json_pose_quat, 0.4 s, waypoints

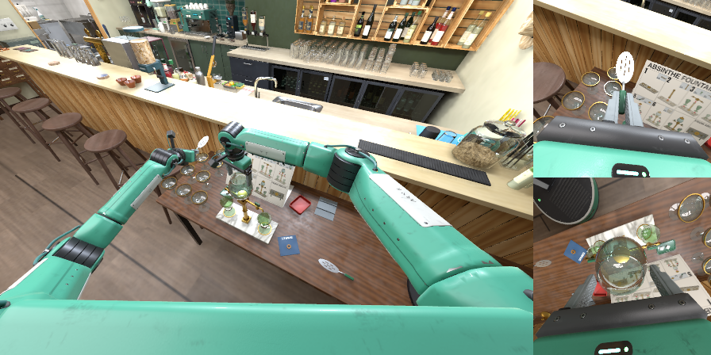R 627 123 378, 0 0 -100, 57 82 0, 93. L 801 363 367, 84 -15 -52, -17 -99 0, 11. Base. Camera 136 4 929, 67 1 -75, 1 -100 0
{"right": {"position": [0.627, 0.123, 0.378], "rotation": [0.001, 0.301, 0.954, -0.001], "gripper": 0.093}, "left": {"position": [0.801, 0.363, 0.367], "rotation": [0.044, 0.869, -0.073, 0.488], "gripper": 0.011}, "base": [0.000, 0.000, 0.000]}

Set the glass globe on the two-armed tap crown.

{"right": {"position": [0.627, 0.123, 0.377], "rotation": [0.001, -0.109, 0.994, -0.001]}, "left": {"position": [0.801, 0.363, 0.368], "rotation": [0.043, 0.868, -0.074, 0.488], "gripper": 0.000}}
